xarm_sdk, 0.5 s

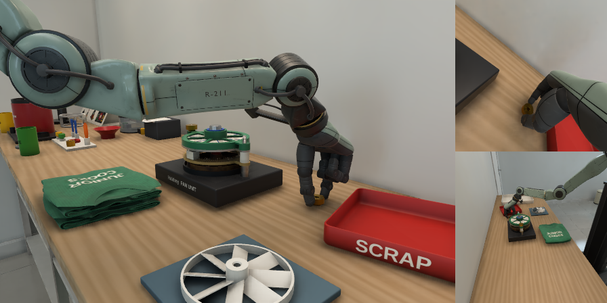R 677 -420 23, 0 0 -100, 98 -18 0, 18, tips 20 30 149, 21 80 150, 9 54 76, -14 51 67. Base. Camera 81 -676 269, 75 62 -24, 63 -77 -2
arm.set_servo_cartesian([677.4, -420.2, 22.9, -179.9, 0.1, 79.5])
arm.set_gripper_position(132)
arm.move_thumb(19.9, 30.1, 148.8)
arm.move_index(21.0, 80.1, 150.2)
arm.move_middle(8.5, 54.2, 75.8)
arm.move_ring(-14.2, 51.5, 67.4)
base.move(0.0, 0.0, 0.0)

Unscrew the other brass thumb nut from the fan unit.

arm.set_servo_cartesian([677.4, -419.4, 106.4, -180.0, 0.2, 79.0])
arm.set_gripper_position(184)
arm.move_thumb(19.8, 26.4, 148.8)
arm.move_index(19.2, 87.4, 150.1)
arm.move_middle(8.3, 53.2, 85.6)
arm.move_ring(-13.9, 48.3, 78.5)
base.move(0.1, 0.0, 0.0)
